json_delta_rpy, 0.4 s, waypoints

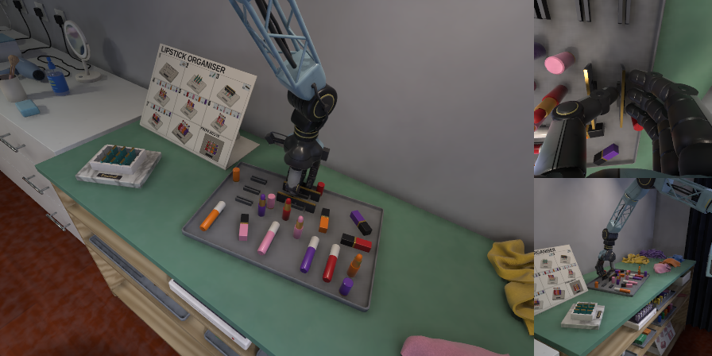R 826 -260 45, 10 1 -100, 99 5 10, 13, tips 0 -19 176, 30 17 178, 0 17 179, -30 17 179. Camera 224 -422 581, 70 30 -65, 45 -89 8

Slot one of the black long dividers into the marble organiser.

{"arm": {"position": {"x": 0.1, "y": 0.2, "z": 0.5}, "rotation": {"roll": 0.0, "pitch": -0.1, "yaw": 0.0}, "grip": 0.02, "thumb": {"thumb_x": 0.0, "thumb_y": 4.0, "thumb_z": 0.0}, "index": {"index_x": 0.0, "index_y": -4.0, "index_z": 0.0}, "middle": {"middle_x": 0.0, "middle_y": -6.0, "middle_z": -1.0}, "ring": {"ring_x": 0.0, "ring_y": -6.0, "ring_z": -1.0}}}
